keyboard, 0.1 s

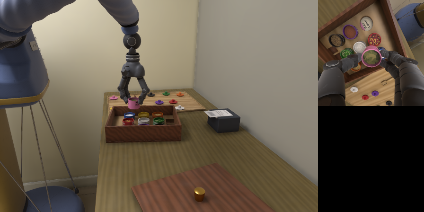R -113 331 1007, 0 100 1, -88 0 47, 45, tips 0 -34 176, 15 33 178, -15 33 178. Base. Camera 475, 0 34 94, 100 -1 0

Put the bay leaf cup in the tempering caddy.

> a5 f1 s22 x14
